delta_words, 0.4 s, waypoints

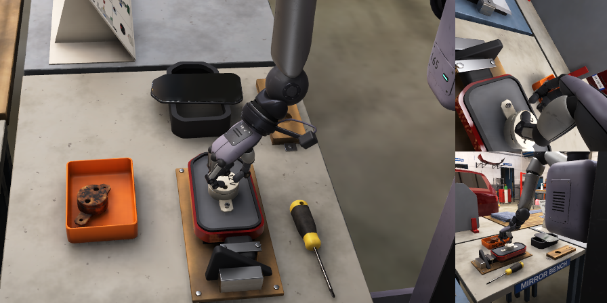R 50 875 894, -4 100 -2, -87 -5 -49, 8, tips 14 25 90, 15 54 92, 5 36 62, -8 34 55. Base. Camera 969, 4 67 74, 100 -6 0

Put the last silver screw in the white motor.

R right 29 up 4 away 151 cw 3 open 1t500500500i500500500m500500500r500500500
